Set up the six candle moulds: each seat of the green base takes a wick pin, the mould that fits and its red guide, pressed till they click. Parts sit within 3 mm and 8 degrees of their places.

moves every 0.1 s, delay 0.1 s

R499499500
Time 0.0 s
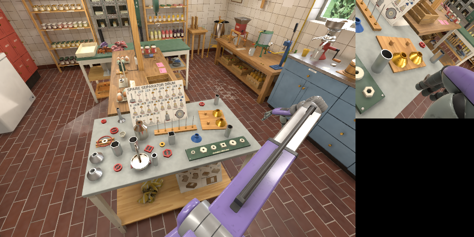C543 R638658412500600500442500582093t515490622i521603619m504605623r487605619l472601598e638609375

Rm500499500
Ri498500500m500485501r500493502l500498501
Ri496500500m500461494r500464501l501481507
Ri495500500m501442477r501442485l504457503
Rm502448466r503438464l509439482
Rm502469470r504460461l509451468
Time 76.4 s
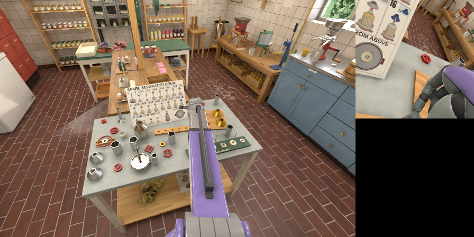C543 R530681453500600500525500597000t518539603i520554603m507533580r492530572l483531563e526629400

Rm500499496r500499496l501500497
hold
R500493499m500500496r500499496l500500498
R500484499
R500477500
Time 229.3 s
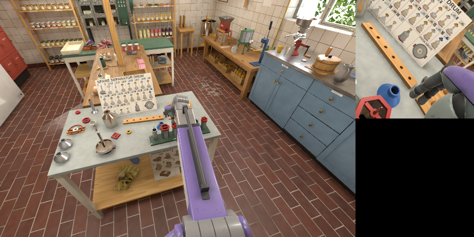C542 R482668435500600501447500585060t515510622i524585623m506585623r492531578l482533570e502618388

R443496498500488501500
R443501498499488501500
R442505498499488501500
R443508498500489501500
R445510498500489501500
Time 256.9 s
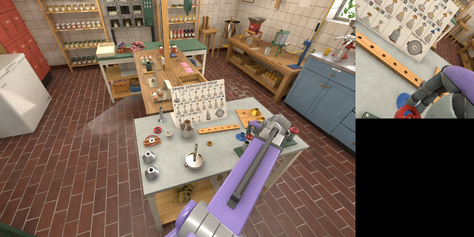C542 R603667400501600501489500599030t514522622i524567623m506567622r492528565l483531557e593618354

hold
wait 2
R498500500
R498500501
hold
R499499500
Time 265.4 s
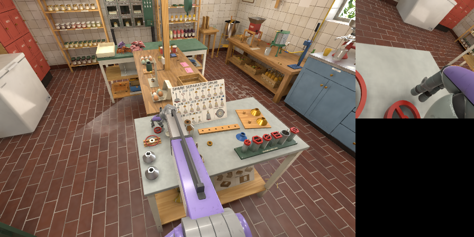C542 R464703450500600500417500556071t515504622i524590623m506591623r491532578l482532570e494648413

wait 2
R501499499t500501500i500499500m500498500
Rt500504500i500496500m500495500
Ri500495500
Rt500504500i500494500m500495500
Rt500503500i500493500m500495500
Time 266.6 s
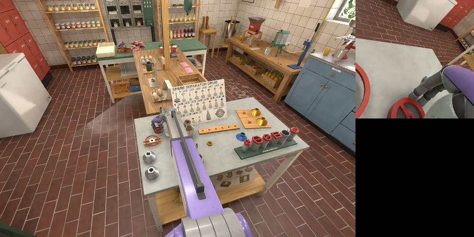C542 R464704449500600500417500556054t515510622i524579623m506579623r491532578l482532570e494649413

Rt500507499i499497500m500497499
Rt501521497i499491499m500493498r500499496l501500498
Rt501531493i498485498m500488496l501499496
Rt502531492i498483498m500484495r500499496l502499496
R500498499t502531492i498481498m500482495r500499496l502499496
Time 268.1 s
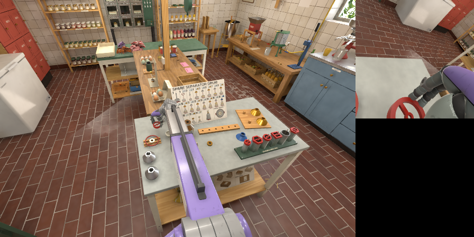C542 R464690449500600500417500556050t515513622i524579623m506578623r492528565l484530557e494637412

hold
R505492499
R512480498500501500500
R524470496500504500500
R537466494500506500500
R546466493500508501500
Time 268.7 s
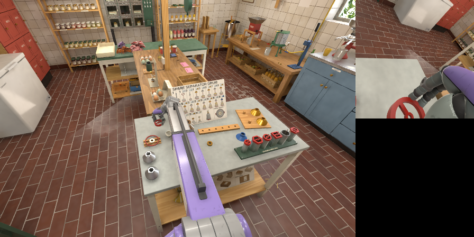C542 R471681448500600500419500559050t515513622i524579623m506578623r492528565l483530556e501628410

R550469493500508500500
R552474493499509500500
R554477492499509500500
R554480492499509500500
R554481492500509499500
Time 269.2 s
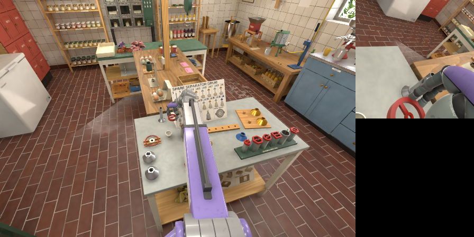C542 R497667445499600499429500571050t515513622i524579623m506578623r492528565l483530556e522617402

R555484492500509499500
R557485492499509500500
R557487492499510500500
R557489492499510499500
R557490492500510499500
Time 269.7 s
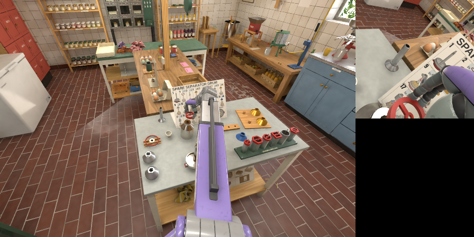C542 R526660441499600499442500582050t515513622i524579623m506578623r492528565l483530556e543611395

R557491492500509500500
R557493492499509500500
R557495492499510499500m499484496r500501498
R558496492500510499500
R558496492500510499500
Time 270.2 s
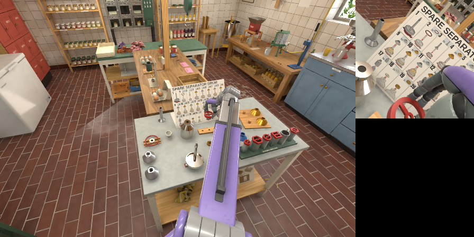C542 R555656437498600499457501590050t515514622i524579623m506578623r492529565l483530556e565608390

R558497492500510500500
R558498491499510500500
R557500491499509499500
R557500492500510499500
R557501492500510499500
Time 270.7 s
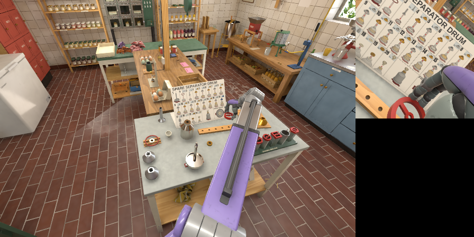C542 R585655432498600498474501596050t515514622i524579623m505578623r492529564l483530556e587608385

R556502492500510500500
R556503492500510500500
R557504492500510500500
R557504492499509499500
R556504492499509499500
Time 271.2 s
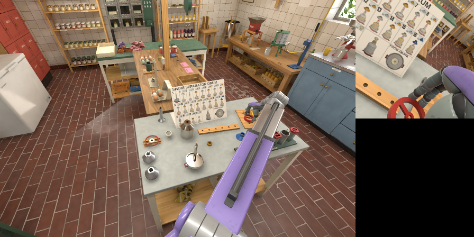C542 R615657428496600499491501600050t515514622i524579623m505578623r492529564l483530556e610609382

R556505492500510499500
R557506492500510499500t501530491
R557507491500510500500
R557507492500510500500
R555508492500510499500
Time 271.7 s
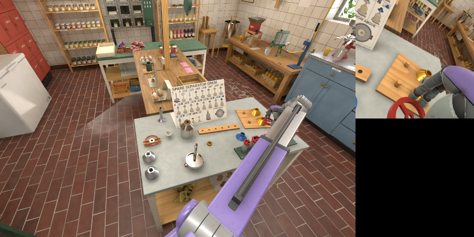C542 R645661424496600499508502600050t515514622i524579623m505578623r492529564l483530556e633612379

R554509492500510499500
R549510492500509499500
R539510494500507499500
R524508496500504499500
R510504498
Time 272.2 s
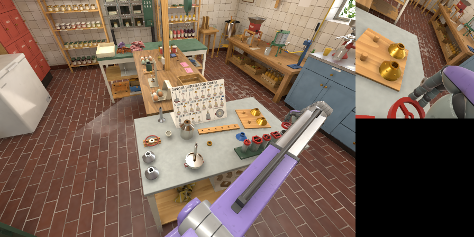C542 R670666421496600499523502597050t515514622i524579623m505578623r492529564l483530556e650616377

hold
hold
hold
hold
hold
R497499501
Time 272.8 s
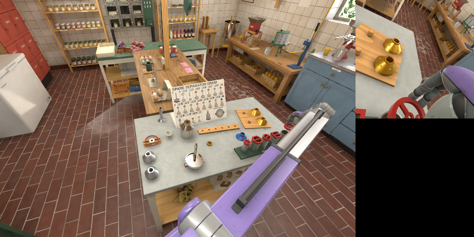C542 R671667420496600499524502597050t515514622i524579623m505578623r492529564l483530556e650617377

hold
hold
hold
R498504499
R498510499
R498513499501500499500
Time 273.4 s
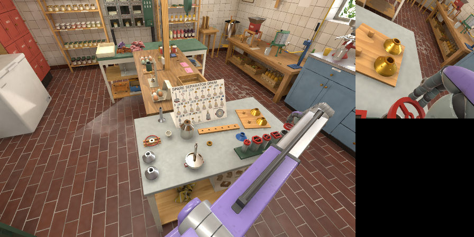C542 R671668421496600499524502597050t515514622i524579623m505578623r492529564l483530556e650619377

R499513499
R499515499
R499518500
R499516500
R499513500
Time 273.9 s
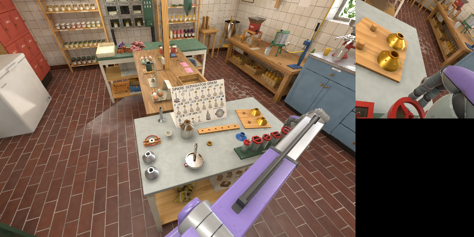C542 R671677421497600500524501597050t515514622i524579623m505578623r492529564l483530556e649626377

R499511499
R499510500
R498507500
hold
R499502500
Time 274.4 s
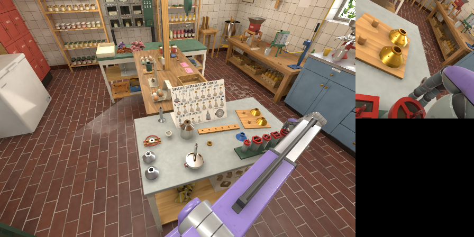C542 R671680421497600501524500597050t514514622i524579623m505579623r492529564l483530556e650629377

R499499500
R499498500
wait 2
Rt501516497i499490499m501491498r500500499
Rt500501500i499500500m500500499r500500501
Rt500499500i500501500m500501500r499500500
Rr500500499
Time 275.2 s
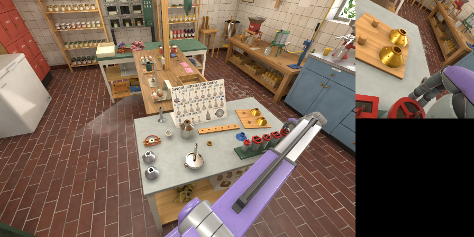C542 R671680421497600500524501597054t514512623i524581623m505580623r492529565l483530557e649628377

Rt500500499i500501500m500501500r500500499
Rt500499500i500501500
Rt500495500i500505500m500505500r500500501l500500501
Rt500492500i500508500m500508500r499500503l500500506
Ri500508499m501508500r499499506l500499507
Rt501497500i500504500r499502508l499501509
Rt501501500r499502506l500501506
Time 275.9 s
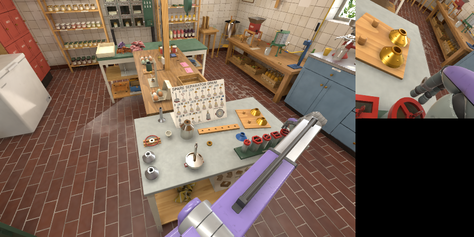C542 R671680421497600500524501597070t514504622i524589623m506589623r492528570l483530562e649628377

Rr500502505l500501504
R499491500r500501503l500501502
R499476500r500501503l500501502
R495461497t500497500i500503499m500504500l500502504
R490451493t500493500i500507499m500507500
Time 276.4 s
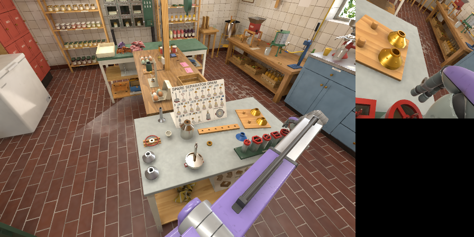C542 R671674420497600500524501597069t515505622i524590623m506590623r492531577l482531568e649621376

R481451485t500490500i500509498m500510500
R471458477t500489500i500510497m500511500
R467467474t500491500i500508498m500509500l500500501
R470475476
R479484484
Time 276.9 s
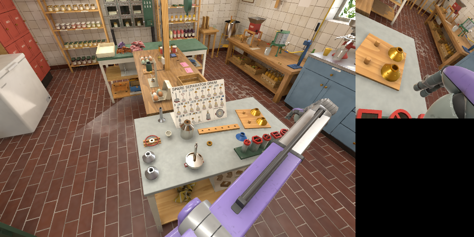C542 R659653411498600500524500597093t515492622i524602620m506604623r491532579l482532570e636604366

R489492492
hold
hold
hold
hold
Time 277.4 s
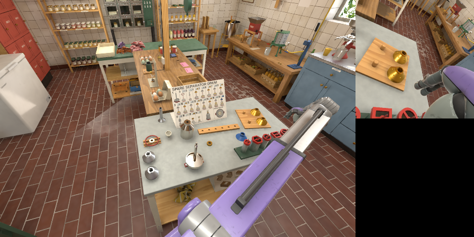C542 R655650408497600500524501597093t515490622i524603619m506605623r491532579l482532570e634603364

hold
R499499500
hold
hold
hold
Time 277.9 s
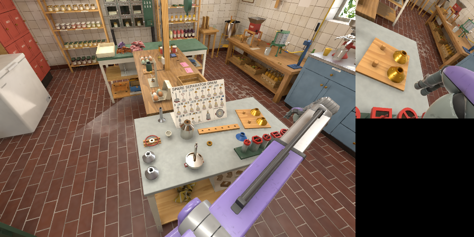C542 R655650408497600500524501597093t515490622i524603619m506605623r491532579l482532570e634603365

hold
hold
hold
hold
hold
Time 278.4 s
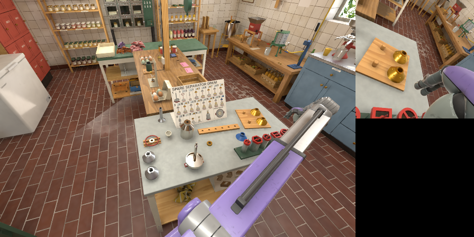C542 R655650408497600500524501597093t515490622i524603619m506605623r491532579l482532570e634603365

done
